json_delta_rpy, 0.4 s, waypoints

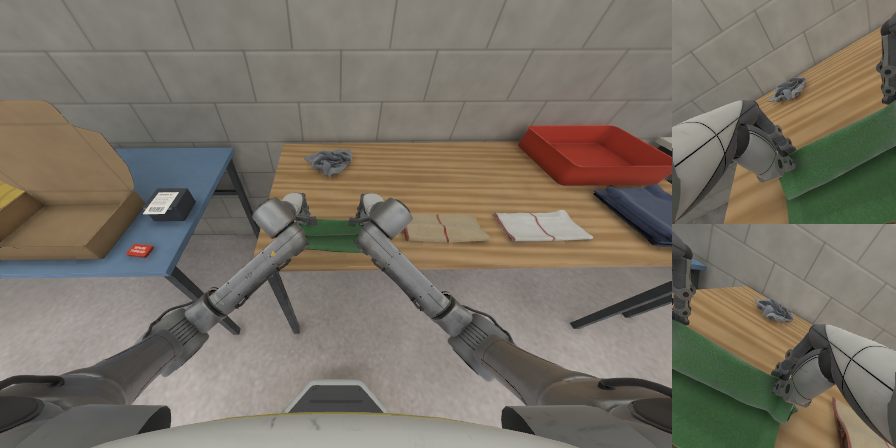R 646 -84 67, 24 15 -96, 97 1 24, 4, tips 16 35 134, 27 53 135, 10 56 138, -11 53 132. L 648 104 67, 24 -14 -96, -97 -1 -24, 5, tips 16 -34 135, 26 -54 136, 10 -57 138, -11 -53 132. Base. Head 0 49. Camera 133 0 622, 66 0 -75, 0 -100 0

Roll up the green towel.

{"right": {"position": {"x": 3.6, "y": -0.1, "z": 17.9}, "rotation": {"roll": 0.5, "pitch": -12.3, "yaw": -1.9}, "grip": 0.00, "thumb": {"thumb_x": 4.8, "thumb_y": 36.8, "thumb_z": -16.0}, "index": {"index_x": -7.5, "index_y": -20.6, "index_z": -10.2}, "middle": {"middle_x": -4.0, "middle_y": -15.1, "middle_z": -8.0}, "ring": {"ring_x": 0.0, "ring_y": -1.2, "ring_z": -0.5}}, "left": {"position": {"x": 1.4, "y": 0.0, "z": 18.4}, "rotation": {"roll": -0.5, "pitch": -12.3, "yaw": 1.5}, "grip": 0.00, "thumb": {"thumb_x": 4.9, "thumb_y": -39.5, "thumb_z": -17.9}, "index": {"index_x": -6.3, "index_y": 20.8, "index_z": -10.6}, "middle": {"middle_x": -4.7, "middle_y": 15.9, "middle_z": -8.8}, "ring": {"ring_x": 0.1, "ring_y": 1.4, "ring_z": -0.6}}, "base": {"forward": -0.1, "left": -0.2, "turn_left": 0.0}}
